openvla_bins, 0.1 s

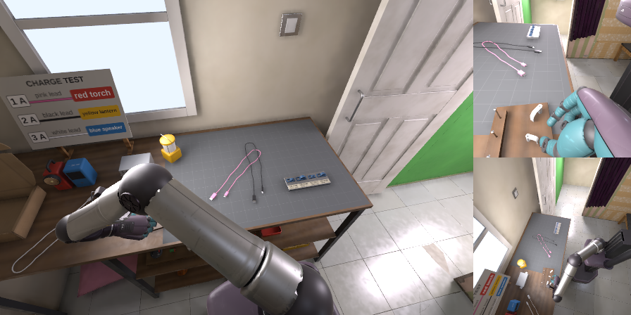R -315 223 778, 7 17 98, 99 9 -9, 8, tips 15 30 124, 16 63 125, 6 44 74, -10 40 66, -21 39 59. Base. Camera 803, 0 -68 -74

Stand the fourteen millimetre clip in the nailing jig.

128 129 132 128 128 128 21 128 128 128 128 128 128 128 128 128 128 128 128 128 128 128 128 128 128
